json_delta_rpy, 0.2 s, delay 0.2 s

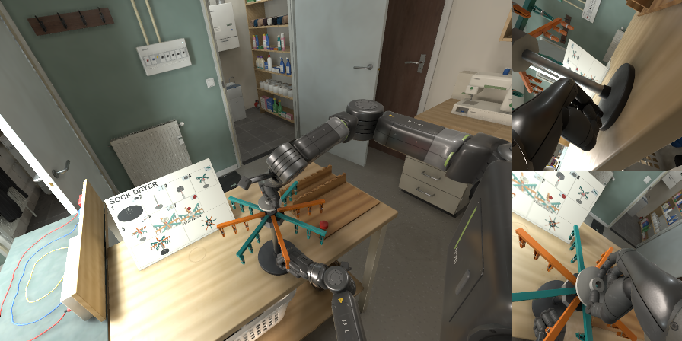R 500 -68 272, 0 0 -100, 85 -52 0, 11, tips 17 28 107, 18 64 108, 6 45 62, -10 43 55, -22 42 50. L 459 -29 20, 63 22 -74, -75 41 -52, 0, tips 21 -44 80, 17 -50 125, 6 -43 75, -10 -40 66, -22 -38 60. Base. Camera 168 351 758, 55 -62 -56, -81 -57 -15

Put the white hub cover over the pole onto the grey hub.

{"right": {"position": {"x": -0.6, "y": -0.6, "z": -2.7}, "rotation": {"roll": 0.1, "pitch": 0.2, "yaw": 0.0}, "grip": 0.00}}
